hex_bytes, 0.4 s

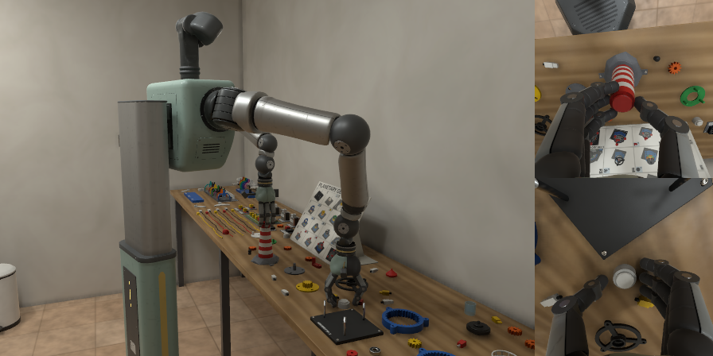R 231 581 1287, -1 100 -1, -99 -1 16, 45, tips 0 -33 145, 23 31 146, 0 31 147, -23 30 146. L -12 445 1716, 0 100 -1, -20 0 98, 32, tips 0 23 145, 23 -16 145, 0 -27 147, -23 -16 145. Base. Camera 602, 0 15 99, 100 1 0

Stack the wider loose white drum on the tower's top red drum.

8067FD801800800800C6A8008637FA8007757FF8007997FF80078E7FF7F47EC7F1800800800BB48008878278007F480280073F82D8007EE802800800800
